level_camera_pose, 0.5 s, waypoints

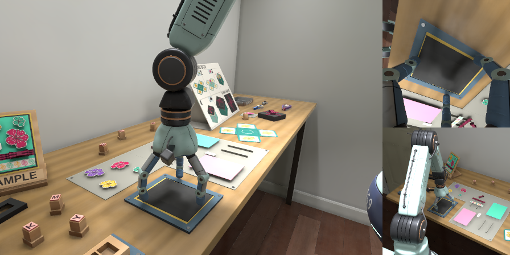R -29 281 442, -1 100 0, -82 -1 58, 116, tips 0 -64 146, 58 34 147, -57 34 147. Base. Camera 308, 1 31 95, 100 -2 0
R493570361499600500418499558116t500500500i500500500m500500500 B500500500

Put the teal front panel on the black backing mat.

R497567408496600499457499590120t500496500m499500499
